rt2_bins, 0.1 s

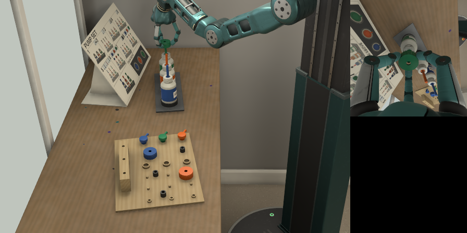R 201 -597 182, 0 0 -100, 1 100 0, 40, tips 0 -28 151, 25 14 152, -24 14 152. Base. Camera 1084 1072 1094, -40 -73 -56, -86 51 -5

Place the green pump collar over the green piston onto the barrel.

0 128 128 125 128 128 128 212 128 128 128 128 128 129 128 128 128 128 128 128
